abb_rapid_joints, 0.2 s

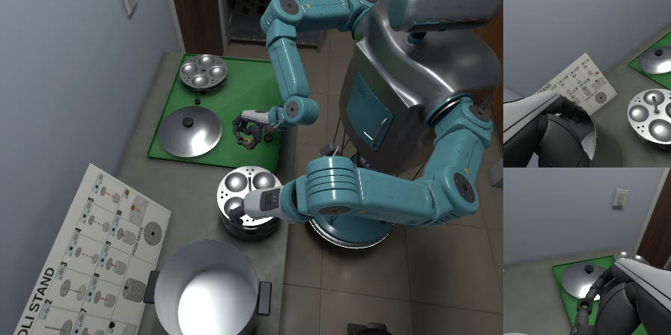R joints 117 -2 -108 87 -109 102 -8, 560 -13 185, 53 13 -84, 24 -97 0, 8, tips 18 30 107, 18 62 108, 7 44 63. L joints 120 37 -75 50 96 -93 -7, 604 301 368, -14 -3 -99, -88 45 11, 96, tips 15 12 123, 21 -106 124, 4 -106 125. Torso joints 281. Base. Camera 717 536 989, -17 -49 -86, -93 36 -2
T_ROB_R: MoveAbsJ [117.3,-1.8,-107.6,87.0,-108.7,102.0,-8.0], vmax, fine, tool0;
T_ROB_R: g_MoveTo 8.3;
T_ROB_R: Set_thumb [18.1,29.8,106.9];
T_ROB_R: Set_index [17.8,61.8,108.5];
T_ROB_R: Set_middle [6.6,44.4,63.2];
T_ROB_L: MoveAbsJ [120.2,36.7,-74.7,50.1,96.0,-93.3,-7.3], vmax, fine, tool0;
T_ROB_L: g_MoveTo 96.0;
T_ROB_L: Set_thumb [15.2,12.0,123.1];
T_ROB_L: Set_index [21.2,-105.6,124.2];
T_ROB_L: Set_middle [4.1,-106.2,125.3];
Set_torso [281.5];
Set_base [0.0,0.0,0.0];

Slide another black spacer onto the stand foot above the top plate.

T_ROB_R: MoveAbsJ [114.4,-2.8,-99.1,83.6,-116.4,103.1,-19.9], vmax, fine, tool0;
T_ROB_R: g_MoveTo 0.0;
T_ROB_R: Set_thumb [17.1,34.9,103.9];
T_ROB_R: Set_index [18.8,54.3,104.5];
T_ROB_R: Set_middle [6.6,44.9,62.7];
T_ROB_L: MoveAbsJ [120.1,36.9,-75.1,50.4,96.3,-93.0,-7.3], vmax, fine, tool0;
Set_torso [282.8];
Set_base [-0.1,-0.1,0.0];
